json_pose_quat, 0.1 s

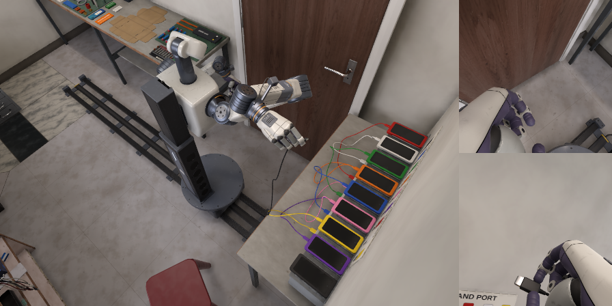R -6 -664 1372, 22 -67 -71, -30 -74 61, 4, tips 18 33 106, 18 60 108, 6 44 65, -10 42 58, -21 41 52. L 365 63 783, -51 -44 -74, -86 21 46, 14, tips 17 -26 106, 17 -67 108, 7 -43 74, -10 -40 66, -21 -39 60. Base. Camera -444 -924 2104, 31 45 -84, 72 -69 -10
{"right": {"position": [-0.006, -0.664, 1.372], "rotation": [0.349, 0.918, -0.102, 0.157], "gripper": 0.004, "thumb": [0.018, 0.033, 0.106], "index": [0.018, 0.060, 0.108], "middle": [0.006, 0.044, 0.065], "ring": [-0.010, 0.042, 0.058], "little": [-0.021, 0.041, 0.052]}, "left": {"position": [0.365, 0.063, 0.783], "rotation": [0.360, 0.629, -0.689, -0.009], "gripper": 0.014, "thumb": [0.017, -0.026, 0.106], "index": [0.017, -0.067, 0.108], "middle": [0.007, -0.043, 0.074], "ring": [-0.010, -0.040, 0.066], "little": [-0.021, -0.039, 0.060]}, "base": [0.000, 0.000, 0.000]}

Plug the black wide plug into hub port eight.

{"right": {"position": [-0.046, -0.670, 1.361], "rotation": [0.351, 0.918, -0.092, 0.160], "gripper": 0.000, "thumb": [0.018, 0.035, 0.105], "index": [0.019, 0.055, 0.106], "little": [-0.021, 0.042, 0.052]}, "left": {"position": [0.365, 0.063, 0.782], "rotation": [0.359, 0.629, -0.689, -0.009], "gripper": 0.015, "thumb": [0.017, -0.026, 0.107], "middle": [0.007, -0.043, 0.075], "little": [-0.021, -0.039, 0.059]}}
